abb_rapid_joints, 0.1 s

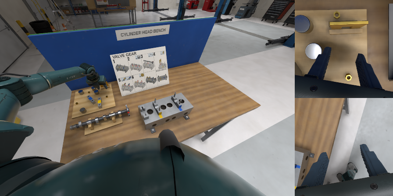R joints 75 80 -39 117 -93 115 62, 376 -418 389, 28 -15 -95, -51 -86 -1, 58. L joints 71 54 -89 66 -105 55 33, 586 443 67, 32 8 -94, 27 -96 1, 46. Torso joints 465. Base. Head 10 49. Camera 106 14 570, 65 12 -75, 18 -98 0
T_ROB_R: MoveAbsJ [74.8,80.3,-38.7,117.1,-93.1,115.0,61.8], vmax, fine, tool0;
T_ROB_R: g_MoveTo 58.5;
T_ROB_L: MoveAbsJ [71.0,54.4,-88.9,66.5,-105.2,55.5,33.3], vmax, fine, tool0;
T_ROB_L: g_MoveTo 46.3;
Set_torso [465.0];
Set_base [0.0,0.0,0.0];
Set_head [10.1,48.6];

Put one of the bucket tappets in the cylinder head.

T_ROB_R: MoveAbsJ [74.8,80.2,-38.8,117.0,-93.2,115.0,61.7], vmax, fine, tool0;
T_ROB_L: MoveAbsJ [70.6,54.6,-89.1,66.4,-107.0,55.7,39.1], vmax, fine, tool0;
